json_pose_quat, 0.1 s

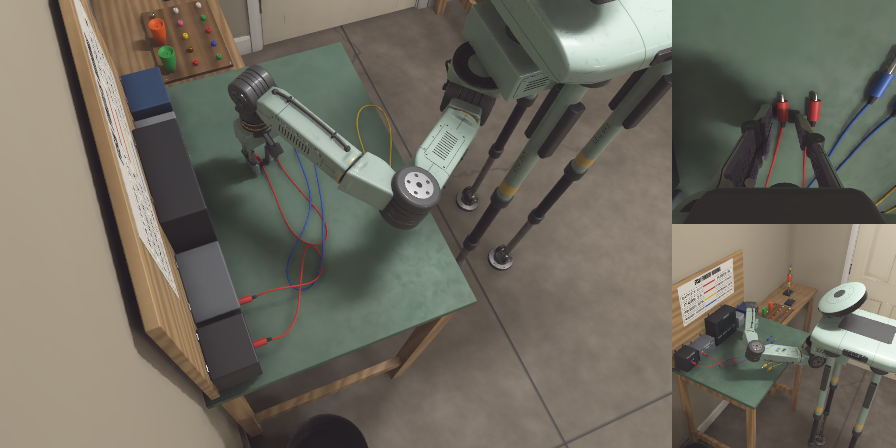R 707 -63 24, 0 1 -100, -97 -24 0, 30. Base. Camera 858 616 1105, -21 -39 -90, -93 37 6
{"arm": {"position": [0.707, -0.063, 0.024], "rotation": [0.001, -0.788, 0.615, 0.003], "gripper": 0.030}, "base": [0.000, 0.000, 0.000]}

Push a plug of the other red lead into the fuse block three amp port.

{"arm": {"position": [0.707, -0.063, 0.020], "rotation": [0.000, -0.789, 0.615, 0.003]}}
